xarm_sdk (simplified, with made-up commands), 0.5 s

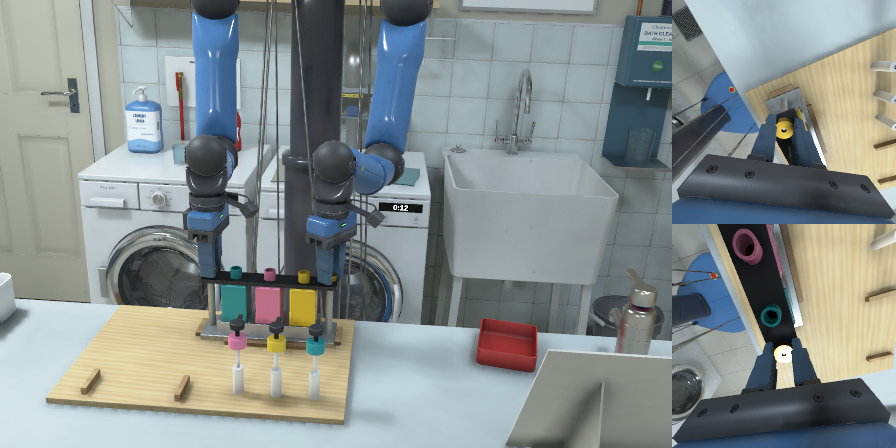R 494 -137 148, 0 1 -100, 99 -11 0, 24. L 495 95 149, 0 0 -100, 84 -55 0, 24. Base. Camera 1687 179 698, -93 -6 -35, -8 100 3
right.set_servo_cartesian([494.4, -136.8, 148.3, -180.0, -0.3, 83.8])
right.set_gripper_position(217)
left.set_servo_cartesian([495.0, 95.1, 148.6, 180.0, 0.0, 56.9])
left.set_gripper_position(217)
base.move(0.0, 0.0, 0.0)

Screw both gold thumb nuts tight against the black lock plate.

right.set_servo_cartesian([494.5, -137.8, 148.9, -180.0, -0.3, 24.6])
right.set_gripper_position(0)
left.set_servo_cartesian([494.5, 95.0, 149.1, 180.0, 0.0, -1.8])
left.set_gripper_position(0)
